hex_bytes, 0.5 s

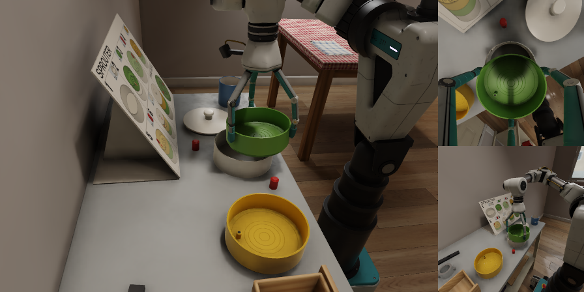R 115 381 618, 8 100 -4, 81 -5 59, 144, tips 0 -78 200, 68 40 200, -68 40 200. Camera 1336, 4 58 81, 100 -6 0

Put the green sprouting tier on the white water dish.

8BD7818487E680B800433800800800800800800800800800
